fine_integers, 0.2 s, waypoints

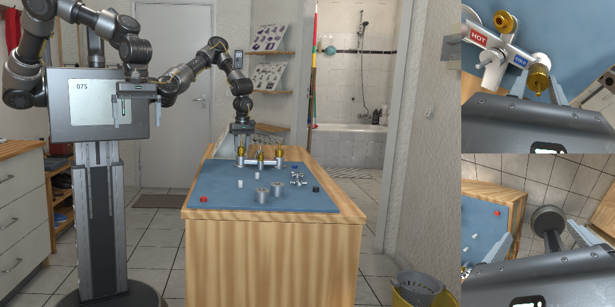R 452 61 1144, 0 0 -100, 0 -100 0, 110. L 71 622 955, 0 0 -100, -17 -99 0, 40. Base. Camera 1547 -172 1292, -87 44 -21, 44 90 3
45249,6136,114378,31405,6,-9,11000,7137,62200,95502,-31289,2607,63,4035,0,0,0

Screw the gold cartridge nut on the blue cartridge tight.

45256,6096,114394,31413,5,-6,11000,6988,62081,95475,-29526,10901,87,3050,-20,-3,5
